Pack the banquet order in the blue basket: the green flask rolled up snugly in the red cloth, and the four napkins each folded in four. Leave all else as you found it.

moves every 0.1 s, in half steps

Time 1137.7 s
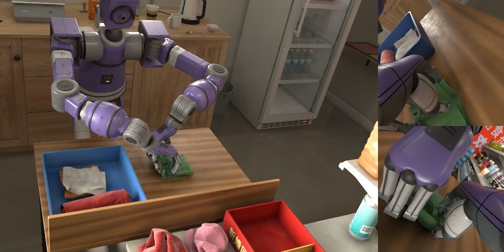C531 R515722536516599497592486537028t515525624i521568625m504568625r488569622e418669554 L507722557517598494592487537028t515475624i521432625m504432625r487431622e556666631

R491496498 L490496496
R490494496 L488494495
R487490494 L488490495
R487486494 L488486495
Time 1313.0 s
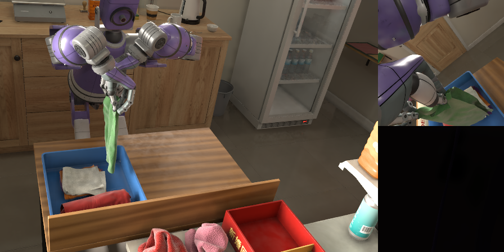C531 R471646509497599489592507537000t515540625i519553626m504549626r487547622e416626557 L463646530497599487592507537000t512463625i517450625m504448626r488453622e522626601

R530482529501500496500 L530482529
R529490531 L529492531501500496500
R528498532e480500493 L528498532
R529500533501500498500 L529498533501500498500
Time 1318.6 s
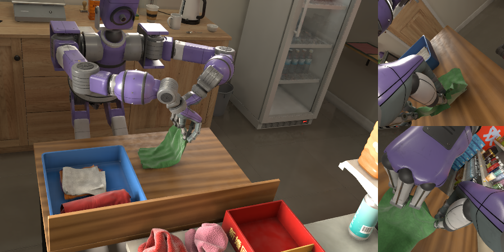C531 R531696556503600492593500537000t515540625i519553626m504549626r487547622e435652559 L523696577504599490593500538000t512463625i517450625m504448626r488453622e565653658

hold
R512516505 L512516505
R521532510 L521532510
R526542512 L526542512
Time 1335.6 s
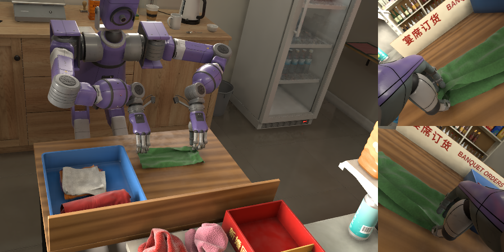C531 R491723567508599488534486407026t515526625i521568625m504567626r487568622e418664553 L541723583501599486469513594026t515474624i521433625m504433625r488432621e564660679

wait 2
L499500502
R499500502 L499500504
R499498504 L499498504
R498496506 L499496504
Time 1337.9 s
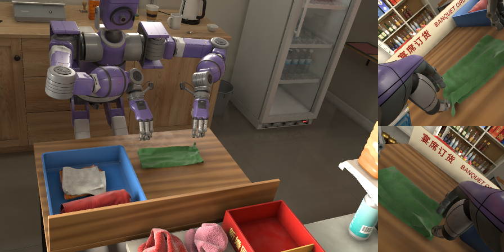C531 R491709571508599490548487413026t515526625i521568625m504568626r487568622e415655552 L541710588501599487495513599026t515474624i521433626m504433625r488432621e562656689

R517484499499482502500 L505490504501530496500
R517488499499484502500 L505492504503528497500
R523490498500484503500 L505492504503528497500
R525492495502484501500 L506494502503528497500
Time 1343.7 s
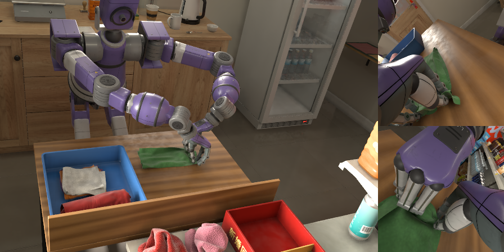C531 R544725562501600491594502534001t515537626i521554626m503552627r487549622e451668572 L537725581494599488594510533001t514466625i522450626m504449626r488446622e565663663

Rt500506499i500496499m501497499 Lt502491497i499506498m501502498r500507500
Rt501513496i500492497m501495497 Lt502484496i499509497m501503498r500506500
Rt501519493i499490496m501493496 Lt503479494i498511496m501504498
R497506497500500500500t502522492i499489496m501492496 Lm500505498
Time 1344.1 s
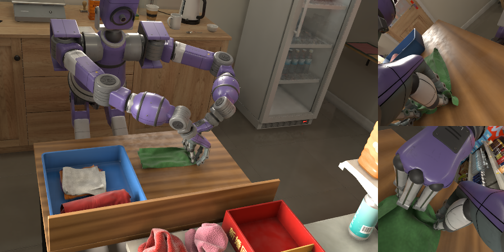C531 R544726561500600491594503534000t515536626i521551626m504551627r487547621e452668572 L537725581493599488594510533000t514465625i522450625m504449626r488452622e565663662

hold
hold
R498506499
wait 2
R498496499 L498496499
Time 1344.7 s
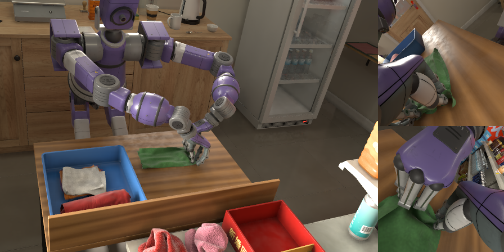C531 R544725561500600491594503534000t515536626i522551626m505551627r487547621e451668572 L537725581493599488594511533000t513465625i520451625m504450626r488453622e565663662

R498486499 L498488499
R497478497m500492496 L498480499
R498474499 L497476500
R498476499 L497476500
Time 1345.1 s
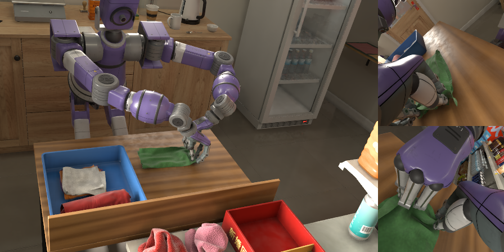C531 R543722561500600491594503534000t515536626i522551626m504551627r487547621e450666571 L537722581493599488594511533000t513464625i520451625m504450626r488453622e565663663

R498476499499498502500 L497476500
R496476499 L496476499500498500500
R496476499499498502500 L496474499e501486498
R496478499 L494476498
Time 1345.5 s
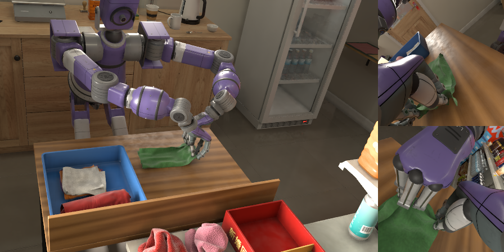C531 R543717561499599490593504535000t515536626i522551626m504551627r487547621e450663570 L536717581493599488594511533000t513464625i520451625m504450626r488453622e565661664

R497478497500498503500 L494478498500498500500
R497486497 L497488500
hold
R500500500 L500500500
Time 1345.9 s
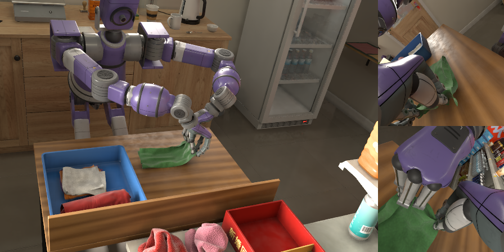C531 R542714561498599490593505536000t515536626i522551626m504551627r487547621e450662569 L535714581493599488593511534000t513464625i520451625m504450626r488453622e565659664

hold
R500496500 L498496499
R494484498 L493484496
R487470494499500502500 L487470494498498499500
R484462491499498504500 L482462493
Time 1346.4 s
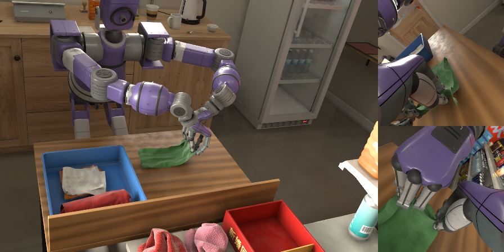C531 R541711560498599490593506536000t515536626i522551626m504551627r487547621e449660568 L534711580493599488593510535000t513464625i520451625m504450626r488453622e565659664

R484462491499498504500 L482462493500496500500
R484464491499498504500 L482464493
R481464491e489470488 L481462491498498499500
R480462493499500504500 L478462492498498499500
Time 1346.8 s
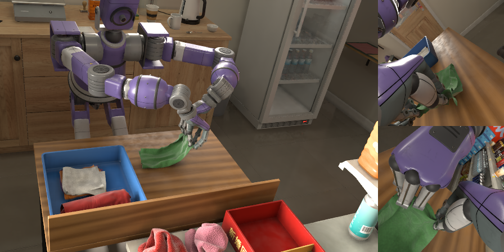C531 R538703558495599489592509537000t515536626i522551626m504551627r487547621e447655566 L530703578494599487593510536000t513464625i520451625m504450626r488453622e565657663

R478464492 L475462492
R477464490 L475464492
R475464489500498500500 L475464489
R474462488 L474464488
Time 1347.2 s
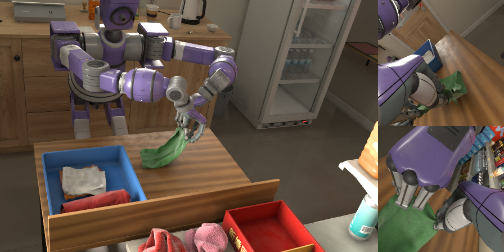C531 R533696556494599488592510537000t515536626i522551626m504551627r487547621e442650563 L525695577495599487592510537000t513464625i520451625m504450626r488453622e565655660

R471462488 L471462488
R469464489 L469462487
R469464487 L468464488e499482483
R469466487 L468466488e497480479
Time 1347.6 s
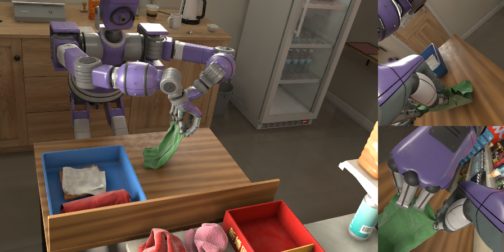C531 R527688554494599488592510537000t515536626i522551626m504551627r487547621e436647560 L519688574495599487592510537000t513464625i520451625m504450626r488453622e565652656

R468468488 L468468488
R466468487 L468470485
R465470485 L465470485
R465470485e469480489 L463470484499500502500e497492482
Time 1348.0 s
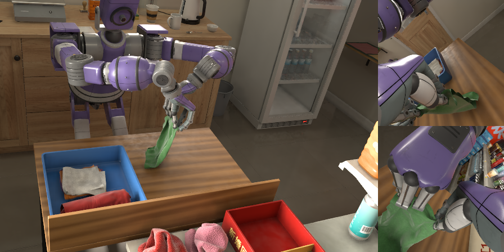C531 R520681551494599488592510537000t515536626i522551626m504551627r487547621e430644557 L512681571495599487592510537000t513464625i520451625m504450626r488453622e564649651

R466472484e483484496 L465472485e493484475
R465470483 L465472483
R463474484 L465472483
R465470483e471478494 L466468484
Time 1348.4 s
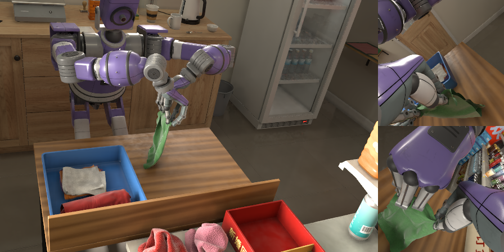C531 R512675548494599488592510538000t515536626i522551626m504551627r487547621e424641555 L505675568494599486592511537000t513464625i520451625m504450626r488453622e562646645

R469468484e474480496 L468468485
R471466485 L471466485
R472466484 L473468482
R473466482 L473466479
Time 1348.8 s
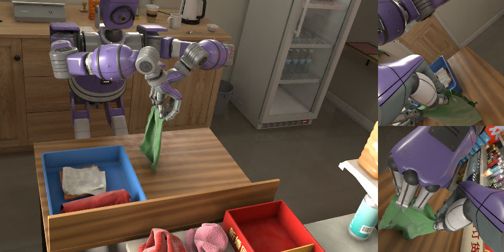C531 R506669545494599488592510538000t515536626i522551626m504551627r487547621e419638554 L498669565494599486592511537000t513464625i520451625m504450626r488453622e560642639

R474464478 L473464479
R476464479 L476464479
R476464479 L476464479
R477464478 L477464478
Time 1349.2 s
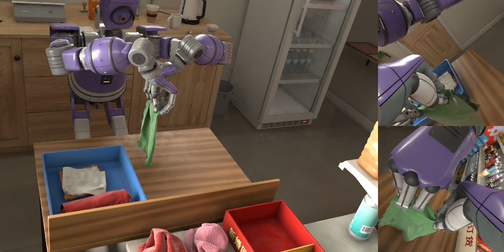C531 R501661540494599488592510538000t515536626i522551626m504551627r487547621e417635555 L493661560494599486592511537000t513464625i520451625m504450626r488453622e556638632

R478462476 L478462476
R480460474 L480460474
R481460473 L481460473e474470472
R481464470e506476511 L481464470
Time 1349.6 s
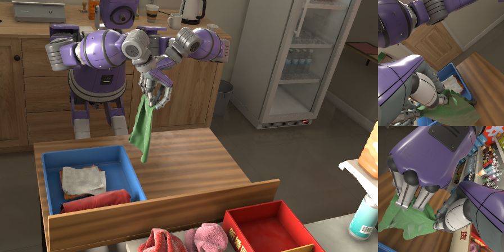C531 R497653535494599488592510538000t515536626i522551626m504551627r487547621e417631556 L489653555494599486592511537000t513464625i520451625m504450626r488453622e552633626

R481468470 L481468470
R480476472 L480478472
R480486472 L480486472
R477492469 L478490470
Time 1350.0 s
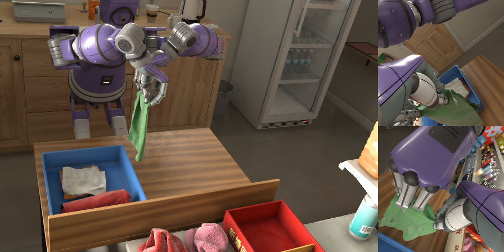C531 R493648530494599488592510538000t515536626i522551626m504551627r487547621e418628557 L485648550494599486592511537000t513464625i520451625m504450626r488453622e546630620

R475492468 L474492469
R474494469 L474494469
R475496471 L474496469
R475496471 L475496471
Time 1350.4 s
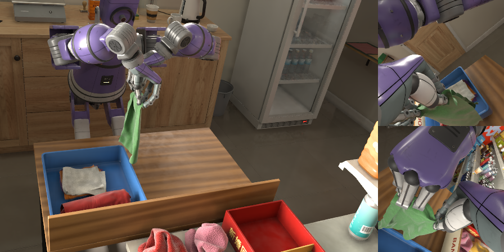C531 R487647523494599488592510538000t515536626i522551626m504551627r487547621e418627557 L479647543494599486592511537000t513464625i520451625m504450626r488453622e540629614

R477498472 L477498472
R477500475 L477500475e475490481
R478502476 L476502476
R477506478 L477506478
